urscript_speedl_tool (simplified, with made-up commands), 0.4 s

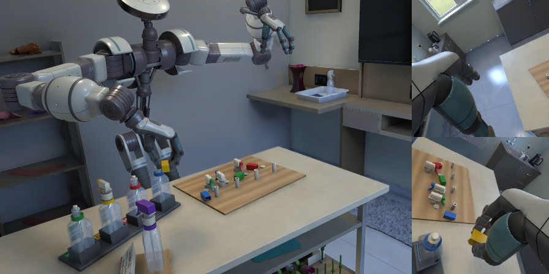R -177 449 1145, 0 100 0, 99 0 15, 17, tips 21 40 152, 34 77 154, 8 78 154. L 300 188 1769, 0 100 0, -68 0 73, 119, tips 21 14 152, 30 -130 154, 6 -130 154. Base. Camera 656, -3 31 95, 100 9 0

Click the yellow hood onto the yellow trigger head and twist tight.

right: speedl(in_tool([-0.085, -0.241, -0.056, 0.01, 0.01, -0.76]), a=5)
right: rq_move(250)
right: set_thumb([0.000, 0.000, 0.000])
right: set_index([0.000, 0.000, 0.000])
right: set_middle([0.000, 0.000, 0.000])
left: speedl(in_tool([0.000, 0.000, 0.000, 0.00, 0.00, 0.00]), a=5)
left: rq_move(0)
left: set_thumb([0.000, 0.000, 0.000])
left: set_index([0.000, 0.000, 0.000])
left: set_middle([0.000, 0.000, 0.000])
set_base([0.000, 0.000, 0.000])
